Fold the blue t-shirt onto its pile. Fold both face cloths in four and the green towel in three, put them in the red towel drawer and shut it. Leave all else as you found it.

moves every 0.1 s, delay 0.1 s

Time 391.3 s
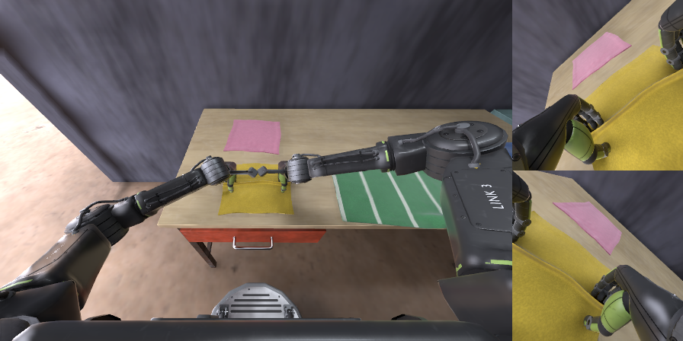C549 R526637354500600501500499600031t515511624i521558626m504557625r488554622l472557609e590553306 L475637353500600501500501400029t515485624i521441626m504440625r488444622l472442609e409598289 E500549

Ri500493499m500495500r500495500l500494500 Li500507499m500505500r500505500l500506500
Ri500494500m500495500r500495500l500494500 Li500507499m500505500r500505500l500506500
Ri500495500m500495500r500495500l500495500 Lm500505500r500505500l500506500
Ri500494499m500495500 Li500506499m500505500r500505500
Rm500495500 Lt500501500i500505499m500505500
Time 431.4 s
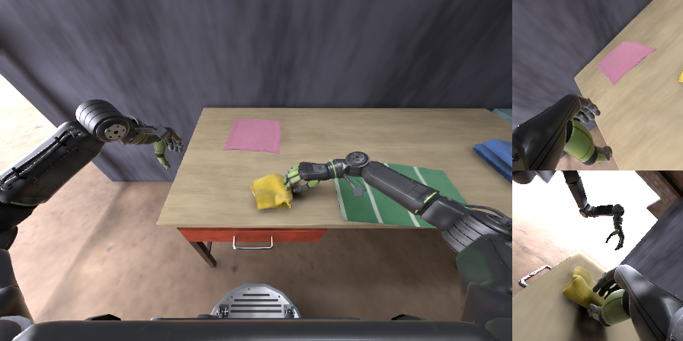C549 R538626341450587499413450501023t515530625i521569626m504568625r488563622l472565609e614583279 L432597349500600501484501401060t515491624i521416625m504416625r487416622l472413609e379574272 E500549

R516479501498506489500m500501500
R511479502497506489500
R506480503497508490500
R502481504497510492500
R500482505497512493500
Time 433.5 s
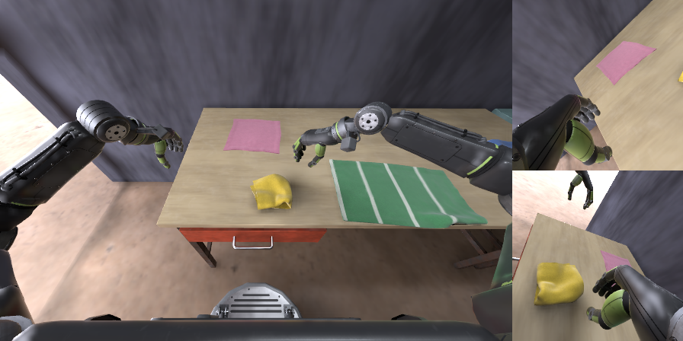C549 R541603350492600500417493556031t515524625i521569626m504570625r488570622l472572609e617558284 L432597349500600500483500402060t515491624i521416625m504416625r487416622l472413609e379574272 E500549

R496505498500493499500 L504500504500506500500
R495506498500490499500 L505500505500507500500
R494508498501488499500 L505501506500509500500
R494510498501486498500 L506501507500511500500
R494510498501486498500 L507501508500511500500
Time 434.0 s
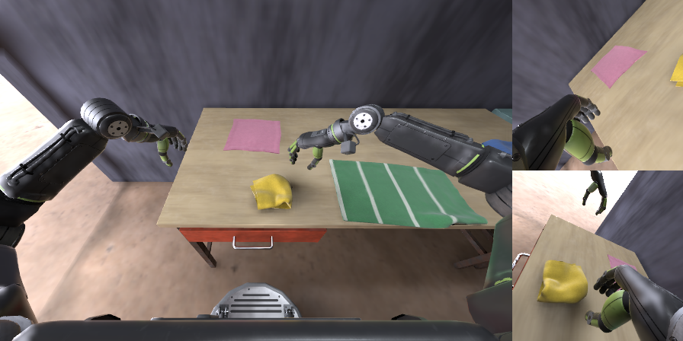C549 R538607350494600499408495538041t515519625i521575626m504575625r488576622l472577609e614561287 L434598353500600500468500405060t515491624i521416625m504416625r487416622l472413609e381575275 E500549

R493510497501486498500 L506501508501511500500
R493509497501486498500 L506501507501511500500
R493509498501485498500 L507501507500511500500
R493511498501485498500 L507501508500511500500
R494512498501487498500 L507502509500511500500
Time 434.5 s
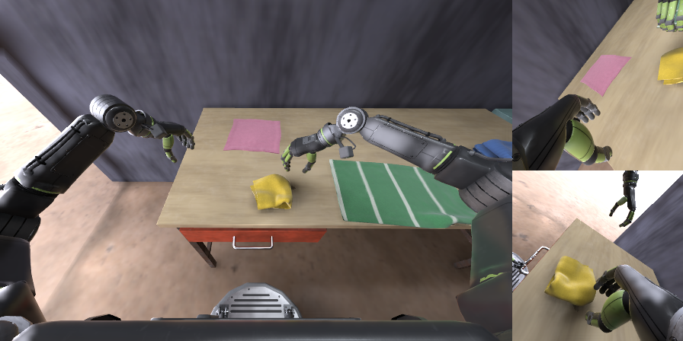C549 R535612349498600500401498514041t515519625i521575626m504575625r488576622l472577609e608564293 L437599357500600500450500413060t515491624i521416625m504416625r487416622l472413609e384576279 E500549

R495513498500491499500e491505507 L508503509500512500500
R496515498500494500500e493505505 L509503509500513500500
R497517498500496500500e494506504 L509504509501514500500
R498519498500498500500 L509504510501514500500
R498519499500498500500 L509505510500514500500
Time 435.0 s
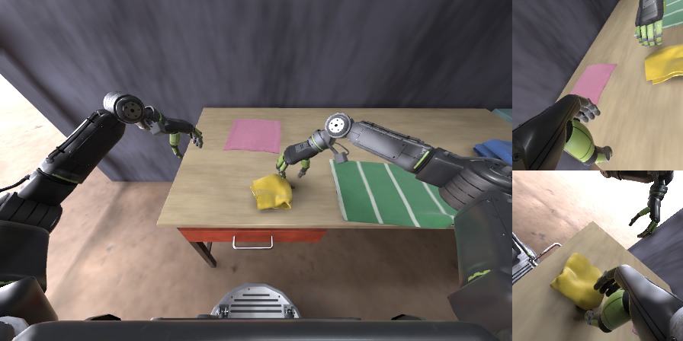C549 R532622348499600500400499500041t515519625i521575626m504575625r488576622l472577609e604567295 L442602364500600500428500430060t515491624i521416625m504416625r487416622l472413609e390577286 E500549

R498518500501498500500 L509504510500514500500
R498517499501498500500 L508504509500513500500
R499514499500498500500 L507503507501511500500
R499510499 L505503504501508500500
R499506498 L503501503500505500500
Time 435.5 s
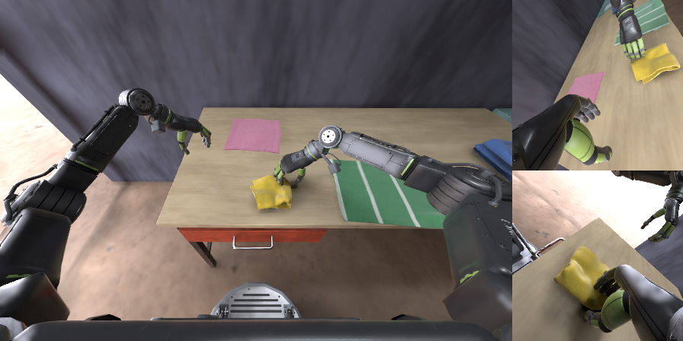C549 R531631348499600500400499496041t515519625i521575625m504575625r488576622l472577609e602572295 L446604368500600500415500448060t515491624i521416625m504416625r487416622l472413609e397578292 E500549

R500504498 L502500501500503500500
hold
Ri501501500m500501501 L500499499
hold
hold
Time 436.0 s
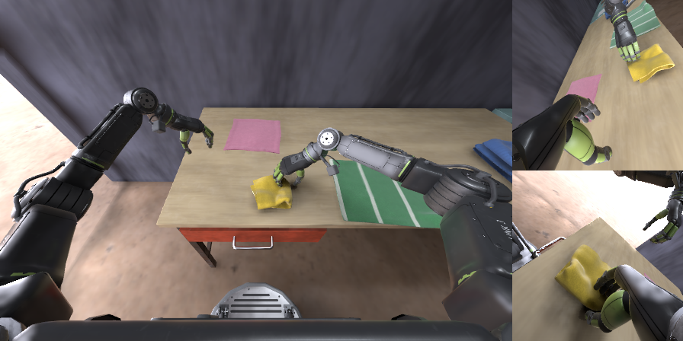C549 R531632348499600500400499497041t515518625i521575625m504575625r488576622l472577609e602572296 L446604369500600500413500450060t515491624i521416625m504416625r487416622l472413609e398577293 E500549

Rm500502500
hold
R500500499
R500501499
Ri499500500
R500501499m500501501
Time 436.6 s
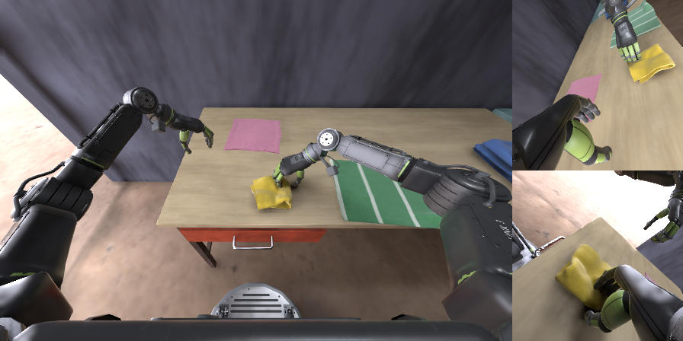C549 R531632348499600500400499497042t515518625i521576625m504575625r488576622l472577609e602573296 L446604369500600500413500450060t515491624i521416625m504416625r487416622l472413609e398577293 E500549

R500502499
hold
hold
R501502499i500499500
hold
R500502499
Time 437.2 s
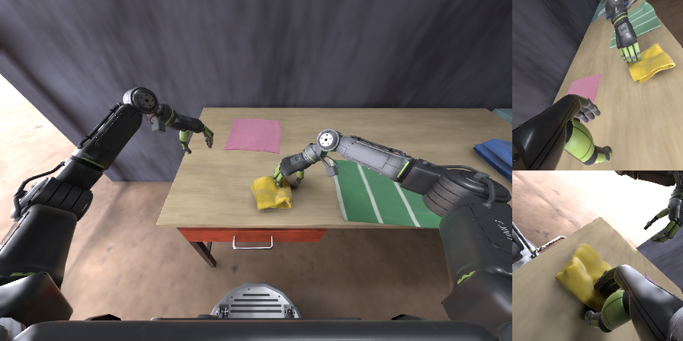C549 R531633349499600500400499497041t515518625i521575625m504575625r488576622l472577609e602573296 L446604369500600500413500450060t515491624i521416625m504416625r487416622l472413609e398577293 E500549

Rm500502501
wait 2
Rt500506500i500495500m500496501r500494500l500495500
Rm500495500
R501502499t500505500i500495500m500495500r500494500l500495500
Rt500505500i500495500m500494500r500494500l500495500
Rt500505500i500495500r500494500l500495500
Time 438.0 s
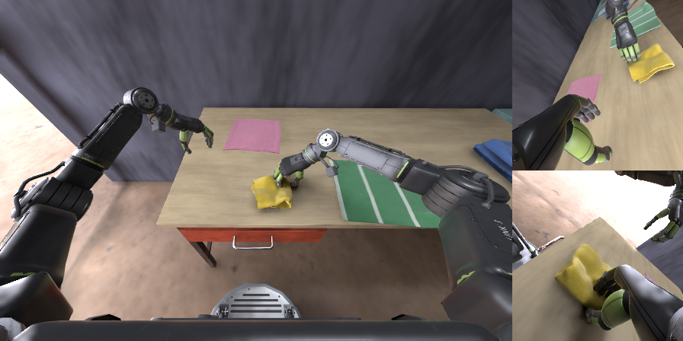C549 R531633349499600500400499497031t515524625i521571625m504570625r488569622l472572609e602573296 L446604369500600500413500450060t515491624i521416625m504416625r487416622l472413609e398577293 E500549

Rt500505500i500494500m500495500r500494500l500495500
Rt500505500i500494500m500495500r500494500l500495500
Rt500505500i500494500m500495500r500494500l500495500
R502503498t500505500i500494500m500496501r500494499l500494500
Rt500505499i500493499m500495500r500494499l500494500
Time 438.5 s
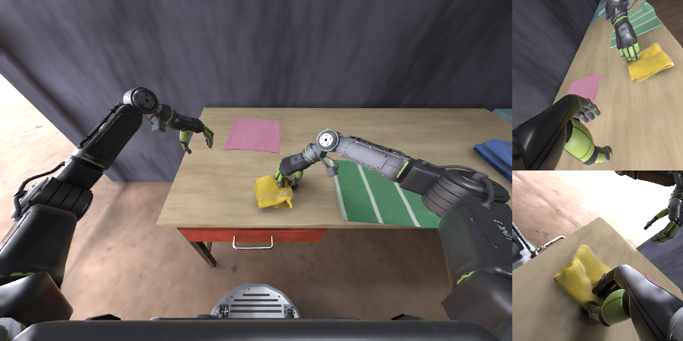C549 R531633349499600500400499497017t515531625i521564626m504563625r488559622l472564609e602573296 L446604369500600500413500450060t515491624i521416625m504416625r487416622l472413609e398577293 E500549

R502503499t500506499i500492499m500495500r500494500l501494500
Rt500506499i500492499m500494499l501494500
Rm500499500r500495500l500494500
Rt500506500i500493500r500495500l500495500
Rt500506500i500493499m500501500r500495500l500494500
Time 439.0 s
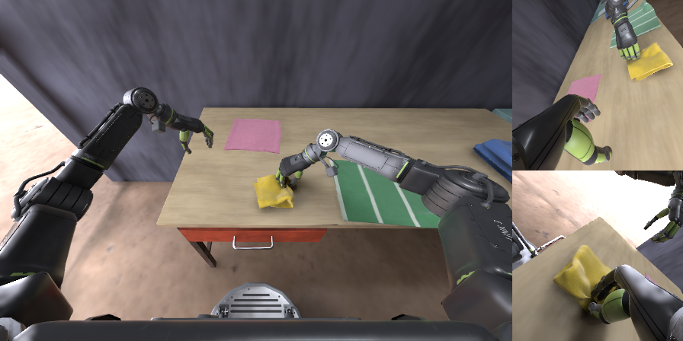C549 R531633349499600500400499497009t515534625i521558626m504559625r488551622l472554609e602573296 L446604369500600500413500450060t515491624i521416625m504416625r487416622l472413609e398577293 E500549

Rt501507499i500491498
Rt501509499i500495498
Rt502513496i499493497m500498499r500502500l500502500
R501503498t503525490i498486494m500494498
Rt505535482i498479491m500491496
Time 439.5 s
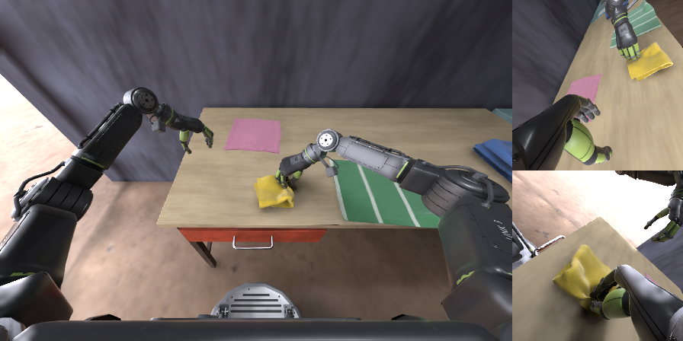C549 R531633349499600500400499497003t514539625i521555626m504559624r488549622l472551609e602573296 L446604369500600500413500450060t515491624i521416625m504416625r487416622l472413609e398577293 E500549

Rt506535482i498478491
hold
Ri498478490m501494498
Rr500499500l500499500
R501503498
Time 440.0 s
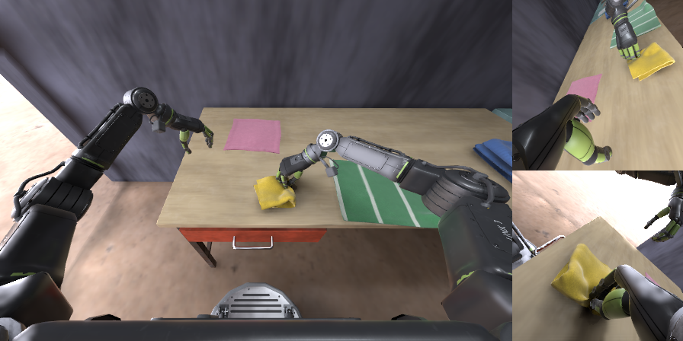C549 R531633349499600500400499497000t513541624i521553626m504555623r488549622l472551610e602573296 L446604369500600500413500450060t515491624i521416625m504416625r487416622l472413609e398577293 E500549

Rt506534483
hold
hold
Ri498478490
Rm500494498
hold
Rt506534482
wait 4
R500502498
hold
hold
R500497499
R499494499
